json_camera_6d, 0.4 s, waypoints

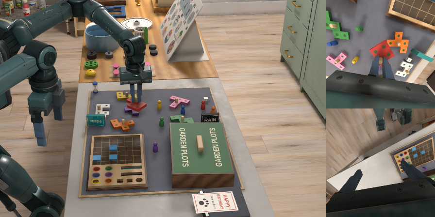R -291 51 1268, 0 85 53, 16 -52 84, 110. L -97 -37 1771, 0 84 54, -99 7 -12, 11. Base. Camera 993, 0 -85 -53
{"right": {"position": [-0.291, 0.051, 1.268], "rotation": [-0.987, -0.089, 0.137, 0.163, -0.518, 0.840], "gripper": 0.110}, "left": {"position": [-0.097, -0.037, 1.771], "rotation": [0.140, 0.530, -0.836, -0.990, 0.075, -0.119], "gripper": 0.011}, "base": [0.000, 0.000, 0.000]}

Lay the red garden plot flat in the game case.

{"right": {"position": [-0.291, 0.051, 1.268], "rotation": [-0.987, -0.089, 0.137, 0.163, -0.518, 0.840], "gripper": 0.110}, "left": {"position": [-0.153, 0.009, 1.698], "rotation": [0.563, 0.442, -0.698, -0.827, 0.296, -0.479], "gripper": 0.007}, "base": [0.000, 0.000, 0.000]}
